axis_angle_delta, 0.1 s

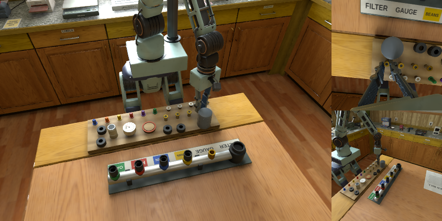R 374 138 56, 0 0 -100, 37 -93 0, 18. Base. Camera 976 -139 694, -69 15 -71, 23 97 -2

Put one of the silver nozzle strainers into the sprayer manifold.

position: 0.0 0.0 1.4; rotation: 0.12 -0.98 0.14 0.1; gripper: 1.3
